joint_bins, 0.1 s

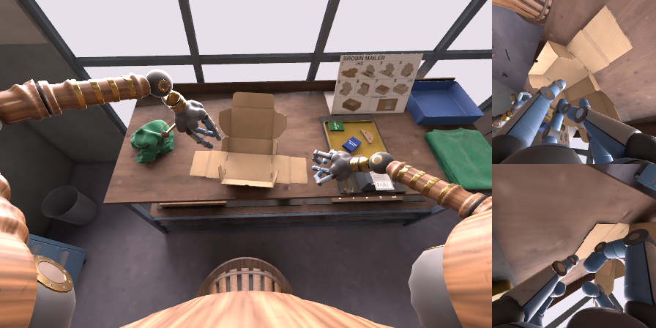R joints 84 65 -123 94 106 -32 -67, 602 -345 33, 36 60 -72, 38 61 70, 14, tips 0 0 179, 34 0 132, 0 34 132, -34 0 132. L joints 48 84 -109 100 101 -56 -51, 659 133 209, -5 -42 -91, 10 90 -42, 0, tips 0 -27 161, 33 -5 190, -1 -36 191, -33 -3 190. Torso joints 479. Base. Head -2 59. Camera 105 -3 908, 52 -2 -86, -3 -100 0

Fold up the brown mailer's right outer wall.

128 128 128 128 128 128 128 18 128 128 128 128 128 128 128 128 128 128 128 128 126 129 127 129 126 128 131 0 128 129 129 128 128 128 128 129 128 128 128 128 128 128 128 128 128 128
